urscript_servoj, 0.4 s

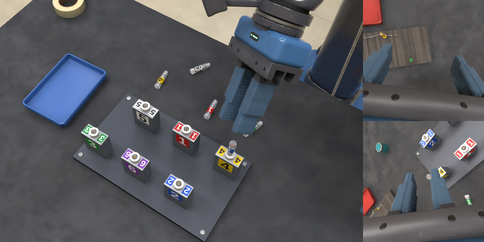R joints -32 14 106 -11 -83 -121, 573 41 144, 61 16 -77, -34 -83 -44, 26. L joints 11 8 117 7 -95 164, 556 282 139, 51 -3 -86, -12 -99 -4, 94. Torso joints 665. Camera 823 169 595, -37 -34 -86, -69 73 1
servoj([-0.5570, 0.2521, 1.8508, -0.1942, -1.4415, -2.1117]) # right
rq_move(185) # right
servoj([0.1985, 0.1447, 2.0481, 0.1285, -1.6649, 2.8638]) # left
rq_move(0) # left
set_torso([0.665])

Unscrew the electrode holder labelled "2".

servoj([-0.5567, 0.3942, 1.7037, -0.1963, -1.6510, -1.8908]) # right
